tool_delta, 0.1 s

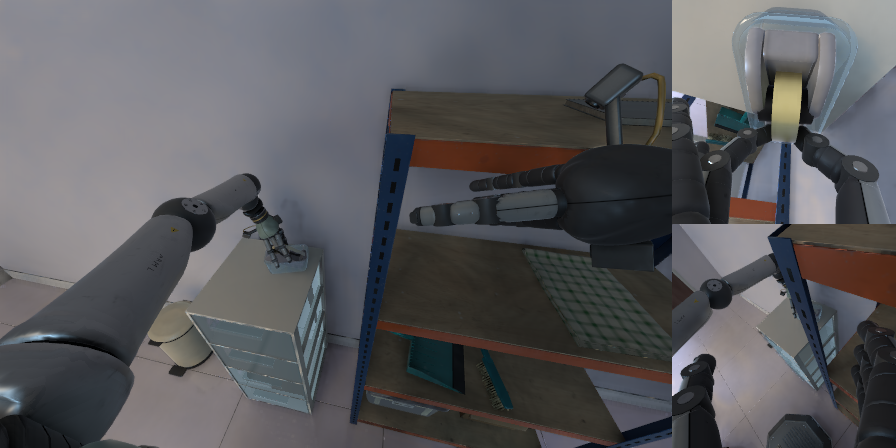R 145 152 225, -63 50 59, 76 27 59, 126, tips 0 -75 145, 23 74 147, 0 74 147, -23 74 147. L -194 608 644, 41 91 2, -10 2 99, 12, tips 0 16 144, 23 -89 140, 0 -14 146, -23 -80 145. Camera 719, 0 61 79, 100 0 0

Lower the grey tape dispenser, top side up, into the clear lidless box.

R500500500 L501500501500500500488t500474486i500499500m500542473r500500500
